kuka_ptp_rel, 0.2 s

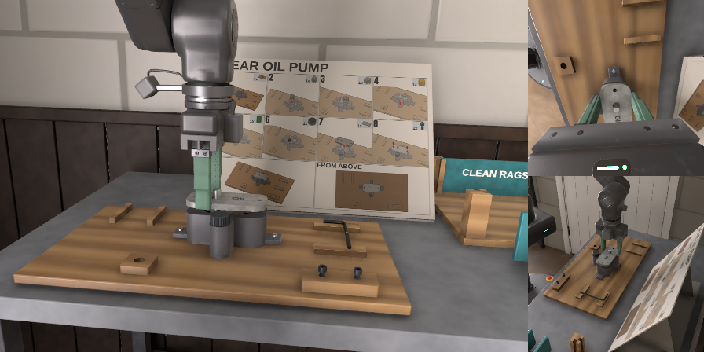R joints -14 43 87 0 50 90, 563 57 82, 0 1 -100, 97 23 0, 53. Torso joints 471. Camera 33 -207 272, 91 31 -27, 33 -94 3

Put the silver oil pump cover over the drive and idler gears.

PTP_REL {A1 -0.05, A2 0.58, A3 0.18, A4 0.00, A5 -0.77, A6 0.05}
GRIP(42.9)
